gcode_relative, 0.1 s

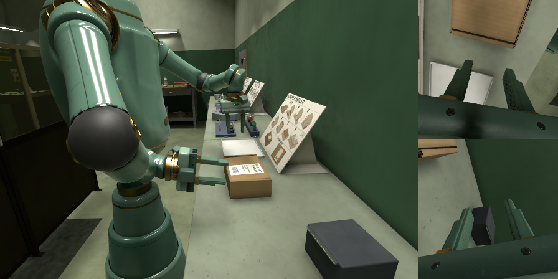R 330 -206 141, 99 6 -14, 14 0 99, 45. L 395 115 168, 1 0 -100, -100 -5 -1, 45. Base. Camera 314 -765 419, -3 95 -31, 100 2 -3

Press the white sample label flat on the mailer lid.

T2 G91 G1 X-0.7 Y2.2 Z0.0
